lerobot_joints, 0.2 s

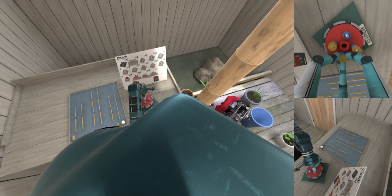R joints 48 14 85 -20 -64 -149, 353 -348 95, 0 0 -100, -25 97 0, 16, tips 0 -17 152, 14 8 152, -14 8 152. Torso joints 830. Base. Head -53 63. Camera 68 -51 885, 28 -36 -89, -79 -61 0
{"j1.pos": 47.6, "j2.pos": 13.8, "j3.pos": 84.9, "j4.pos": -19.6, "j5.pos": -63.7, "j6.pos": -148.6, "grip.pos": 11, "thumb_x.pos": 0.0, "thumb_y.pos": -16.8, "thumb_z.pos": 152.4, "index_x.pos": 14.0, "index_y.pos": 8.1, "index_z.pos": 152.4, "middle_x.pos": -14.1, "middle_y.pos": 8.1, "middle_z.pos": 152.2, "t1.pos": 830.0, "forward.pos": 0.0, "left.pos": 0.0, "turn_left.pos": 0.0, "pan.pos": -52.6, "tilt.pos": 62.8}

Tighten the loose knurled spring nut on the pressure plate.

{"j1.pos": 44.1, "j2.pos": 17.7, "j3.pos": 79.0, "j4.pos": -34.0, "j5.pos": -75.7, "j6.pos": -119.5, "grip.pos": 1, "thumb_x.pos": 0.0, "thumb_y.pos": -10.7, "thumb_z.pos": 149.8, "index_x.pos": 5.5, "index_y.pos": 3.1, "index_z.pos": 147.9, "middle_x.pos": -6.2, "middle_y.pos": 3.5, "middle_z.pos": 147.9, "t1.pos": 830.0, "forward.pos": 0.0, "left.pos": 0.0, "turn_left.pos": 0.0, "pan.pos": -52.5, "tilt.pos": 62.8}
